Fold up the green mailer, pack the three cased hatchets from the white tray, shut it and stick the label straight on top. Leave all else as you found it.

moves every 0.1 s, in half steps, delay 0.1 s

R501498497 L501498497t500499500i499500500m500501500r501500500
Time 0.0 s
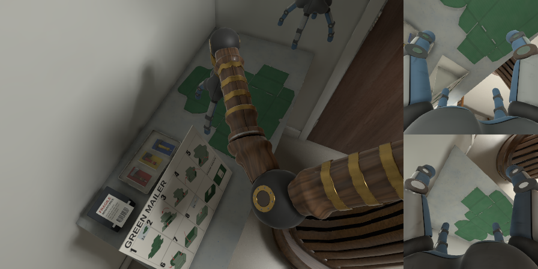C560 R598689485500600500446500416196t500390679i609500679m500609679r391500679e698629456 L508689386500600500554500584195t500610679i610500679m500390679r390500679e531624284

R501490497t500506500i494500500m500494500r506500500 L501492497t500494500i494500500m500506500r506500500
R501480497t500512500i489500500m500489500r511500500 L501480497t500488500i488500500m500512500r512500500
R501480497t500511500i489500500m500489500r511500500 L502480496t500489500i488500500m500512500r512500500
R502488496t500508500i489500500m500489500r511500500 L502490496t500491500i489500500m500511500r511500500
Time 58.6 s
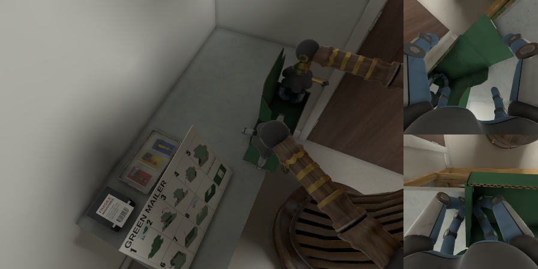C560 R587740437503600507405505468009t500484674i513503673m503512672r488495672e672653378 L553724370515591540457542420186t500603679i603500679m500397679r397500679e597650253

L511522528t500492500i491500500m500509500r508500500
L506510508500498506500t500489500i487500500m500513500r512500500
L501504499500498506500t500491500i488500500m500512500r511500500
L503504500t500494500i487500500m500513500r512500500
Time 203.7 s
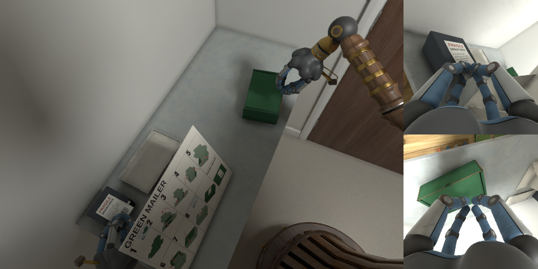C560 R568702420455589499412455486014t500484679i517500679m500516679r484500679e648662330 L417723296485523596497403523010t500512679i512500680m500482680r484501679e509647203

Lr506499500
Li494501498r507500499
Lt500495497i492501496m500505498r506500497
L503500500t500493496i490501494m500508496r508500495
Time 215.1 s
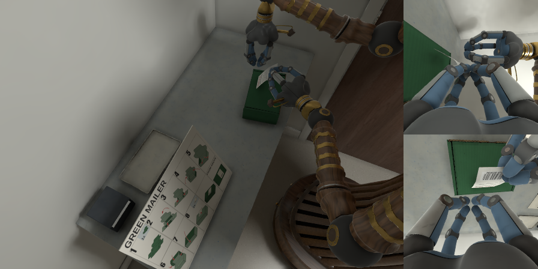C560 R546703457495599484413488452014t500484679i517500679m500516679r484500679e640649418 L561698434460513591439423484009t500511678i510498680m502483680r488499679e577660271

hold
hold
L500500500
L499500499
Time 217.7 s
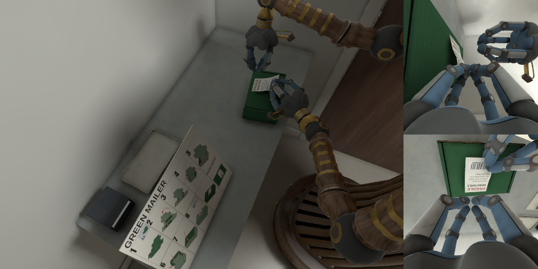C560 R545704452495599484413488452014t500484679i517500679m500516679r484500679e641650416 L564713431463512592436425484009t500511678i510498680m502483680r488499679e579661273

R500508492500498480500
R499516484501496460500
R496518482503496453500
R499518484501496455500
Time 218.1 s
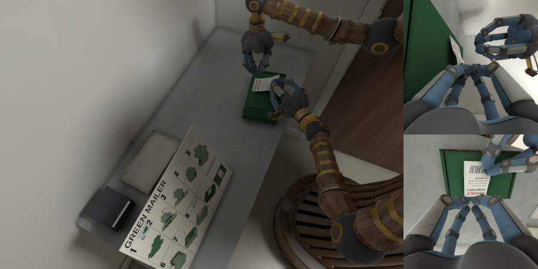C560 R546708449519597484414509450014t500484679i517500679m500516679r484500679e629642419 L564713431463512592436425484009t500511678i510498680m502483680r488499679e579661273

R502514484502496462500
R502514487502496468500 Lr504499498
R506522489502498473500
R510532490502500482500
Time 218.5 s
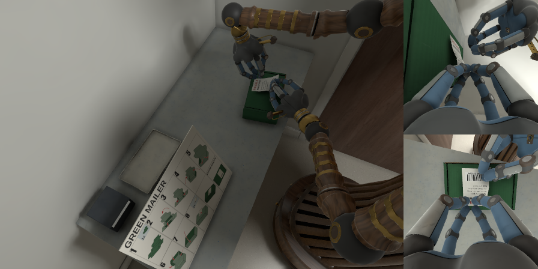C560 R546711447542590486420530448014t500484679i517500679m500517679r484500679e616631421 L564713431463512592436425484009t500511678i510498680m502483680r488499679e579661272

R514538492502500490500
R510534496 L501502501
R507530499 L499504501
R506528500 L499504501
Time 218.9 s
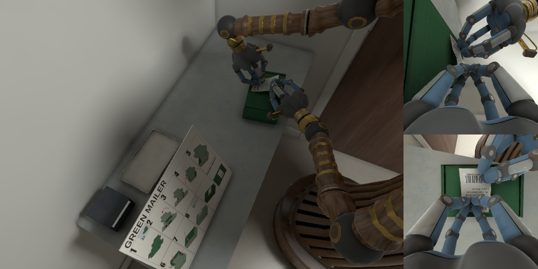C560 R548719446549586487422536449013t500484679i517500679m500516679r484500679e606622420 L564713431463512592436425484009t500511678i510498680m502482680r488499679e579661273

R504522499 L500500500t500501499i500497499m497505497r501499498
Rm497504503r495502503 L497498500t500515502i514497502m497494499r489499501
Rm495506504r493504504 L496496501t500527502i530497501m497482499r474499501
R511510497m494508505r491506505 L496492498t500525499i532498500m499479499r474499500
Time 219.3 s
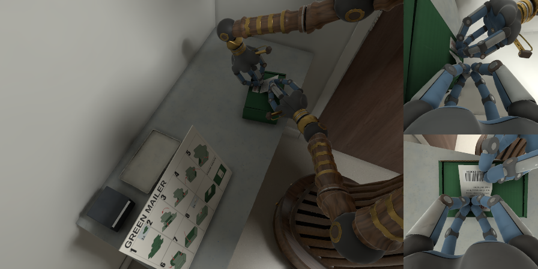C560 R548721446548587487422536449008t500483679i517499679m504511675r490496676e601615420 L563713431463511592436425484020t500519678i515496680m501480679r483499679e579661273

Rm494509506r490506505 L496490496t500519499i528501499m498480499r480500500
Rm493510506r489507506 L496492496t500508499i514502499m498486499
Rm492512506r488508506 L497494497t500503501i504503500m498490499r496501500
Rm491513507r487509507 L499494496i499502500r499501500
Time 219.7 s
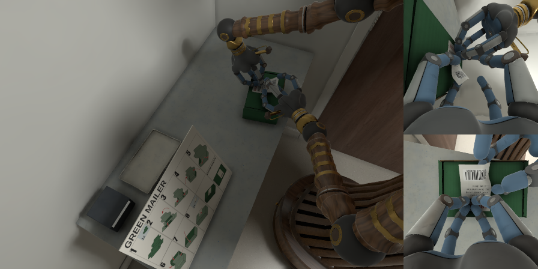C560 R548721446548587487422536449008t500483679i517499679m504510676r489496676e602616420 L561712431462511592436425483064t500542678i543496679m500459678r460498679e579661272

Rm491514507r486510507 L500494494t500499500
Rm490515508r484511507 Lt500499500i498501500m500499500
Rm490516508r484511507 L504498499t500499500m499501500
Rm489517508r483512508 L507498499m499503500
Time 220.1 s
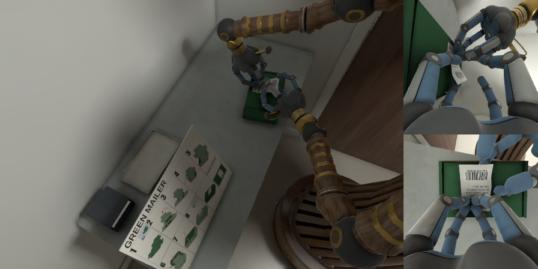C560 R548721446548587487422536449009t500483679i517499679m503511676r489497676e602616420 L560711430463511592436425483068t500541678i542498679m500454678r460499679e578660271

Rm489518508r482512508 L509496497t500499500i499501500m499504501
Rm488519508r481513508 L511496497i498501500m498505501r501501500
Rm488520508r480513508 L513498496m500504500
Rm488521508r480513508 L516500496i499501500
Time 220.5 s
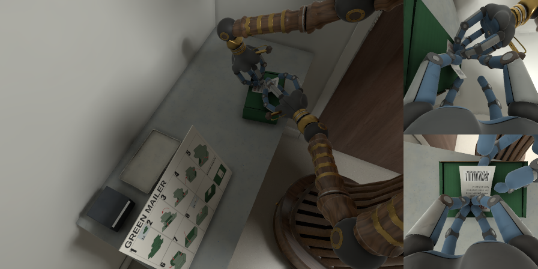C560 R548721446548587487422536449009t500483679i517500679m502512677r488498677e602616420 L562710429463511592436425483063t500540678i540499679m499458679r460500679e578660270

Rm488521508r479513508 L514500498e494498500
Rm487522508r478513508 L514498498
Rm487522508r478513508 L514498498
Rm487523509r477513509 L513498496
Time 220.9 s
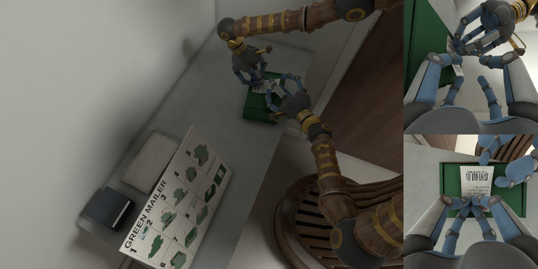C560 R548721446548586487422536449010t500483679i517500679m501513677r487499677e601615420 L565710428463511592436425484061t500540678i540500679m500460679r460500679e578660270

Rr477513509 L511498497
Rm487524509r476514509
Rm486524509r475514509
Rm486525509
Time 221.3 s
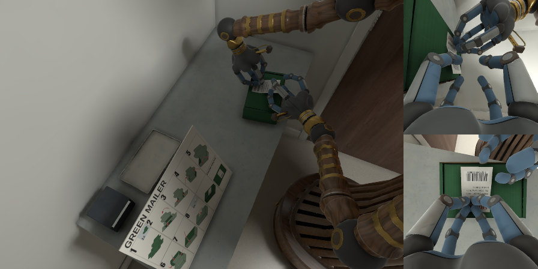C560 R548720446549586487422536449011t500483679i517500679m501514677r487499677e601615420 L567710428463511592436425484061t500540678i540500679m500460679r460500679e578660269

Rr474514509
Rm486526510
Rr473514510
Rm486527510 L501500501
Rr472514510
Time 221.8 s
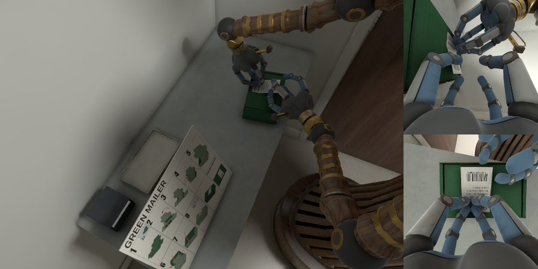C560 R548720446549586487422536449011t500483679i517500679m500514678r486500678e601615420 L567710428463511592436425484061t500540678i540500679m500460679r460500679e578660269

Rm486528510 L500500503
Rr471513510
Rm486529510
L506500500499500499500t500498500i497500500m500502500r503500500
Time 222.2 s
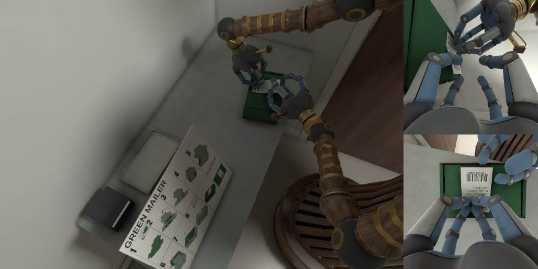C560 R548720446549586487422536449011t500483679i517500679m500514678r486500678e601615420 L567710428463511592436425484061t500540678i540500679m500460679r460500679e578660270

R504518499r470513510 L526498492490494501500t500493500i491500500m500508500r508500500
R503516500t500498500i502500500m486533510r467513510 L544494486481490507500t500489500i488500500m500511500r512500500
R503512503501500504500t500492500i508500500m486540508r460513508 L543498490481492507500t500489501i487500500m500512500r512500500
R507508502503500509500t500487500i513500500m487548506r452512506 L533504499486494505500t500489501i487500500m500512500r512500500
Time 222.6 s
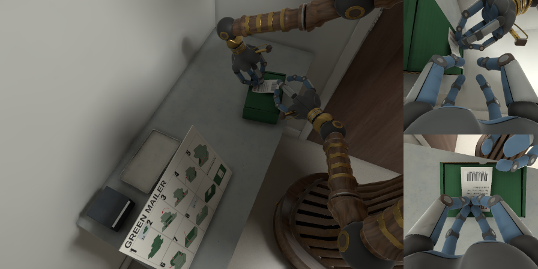C560 R547719446548587487422536449015t500482679i518500679m498517679r483503679e600613420 L573710426458518589439422488044t500532679i531500679m500468679r469500679e582660268

R517508495501500510500t500488500i512500500m491546504r454509504 L527508505487494504500t500488500i488500500m500512500r513500500
R517506495501500510500m492542503r458507503 L527508505487494504500t500494500i493500500m500510500r506500500e509506519
R513506496503500509500i504500500m494536504r464503504e542540501 L527508502486494505500t500494499i495500499r506500499
R513504493504500513500m497529504r472499504 L534512504483492505500t500497499i494500498m500504498r505500498
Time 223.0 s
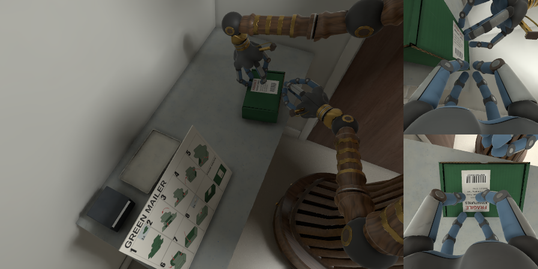C560 R548717446541591489419530449053t500469679i530500679m488542679r458511679e614630420 L578712426454526585442419493020t500520679i519500680m500481679r481500679e585662270

R514502492504500518500m501520504r481496504 L542516507479490507500t500491496i487500493m500511494r513500494
R519500488505500523500m504511503r491494503 L542522507477488508500t500499500i497500499m500503499r502500499
R519500485508500528500m505500502r502494502 L532530508479490507500t500496498i494500497m500508497r506500497
R517498483509500533500m510482499r521494499 L518540510483490505500t500502502i506500503m500496503r495500503
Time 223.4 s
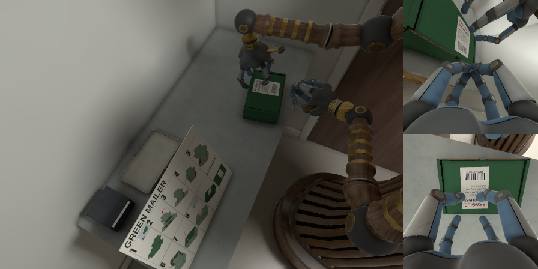C560 R549717445525597493415518450073t500469679i531500679m489562683r438507683e629643418 L586717427446536576446416501009t500515677i512500677m500486677r487500677e590664277

R516500482509500533500m510473497r527494497 L504548510487492504500
R513506485508500528500m508476496r523496496 L494552508489494503500
R510514488507500521500m503485497r514498497 L487548510490496501500
R506522492504500513500m501493498 L483538511493498501500
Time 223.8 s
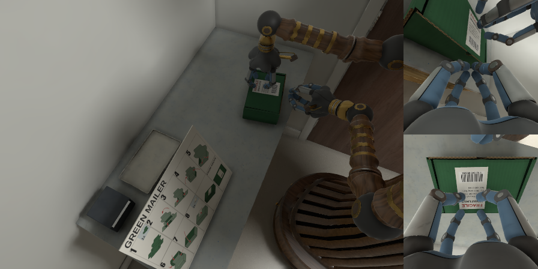C560 R551718442502600500413501451048t500469679i531500679m500536680r464500680e647655409 L586727429441541570449414507013t500516679i516500679m500484679r484500679e597665286

R504528496501500507500r503500499 L479526509
R510526496 L481516509
R527514491
R543514484
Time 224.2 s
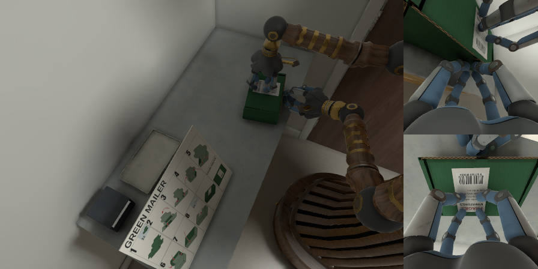C560 R553721441496600501413497451042t500470678i530500678m499531679r469501679e654658405 L582733432440542568449414509013t500516679i517500679m500483679r483500679e599666290

R548514484r500498500 Lt500501500
R548514484t500497501i502500501
R548514484
R543500487r499498501 L504496493
